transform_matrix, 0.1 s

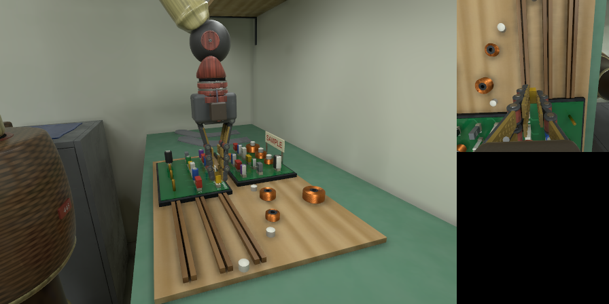R 576 -69 103, 0 -1 -100, -99 -11 0, 12. Camera 511 -603 325, 16 94 -31, 98 -18 -4
matrix: 0.106 -0.994 -0.003 0.576 -0.994 -0.106 -0.008 -0.069 0.008 0.004 -1.000 0.103; gripper: 0.012

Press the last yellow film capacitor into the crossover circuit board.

matrix: 0.106 -0.994 -0.002 0.583 -0.994 -0.106 0.001 -0.018 -0.001 0.002 -1.000 0.099; gripper: 0.000
